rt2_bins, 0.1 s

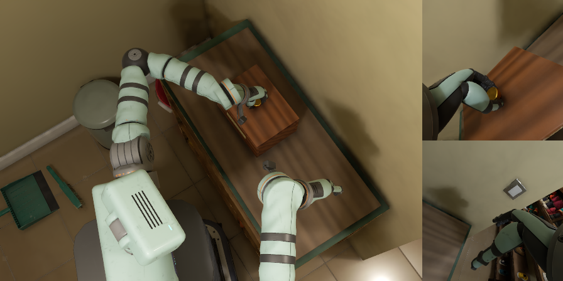R 476 -1 470, 0 0 -100, 100 0 0, 81, tips 13 -10 103, 18 89 104, 3 90 105. L 443 388 149, -1 -1 -100, -94 -34 1, 19, tips 13 -24 104, 18 -56 105, 3 -56 104. Base. Camera 273 -203 1615, 0 33 -95, 97 -24 -8

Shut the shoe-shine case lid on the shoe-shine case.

0 128 128 128 128 128 128 0 128 128 128 128 128 128 128 128 128 128 128 126 126 129 128 241 128 128 128 128 128 128 128 128 128 128 128 128
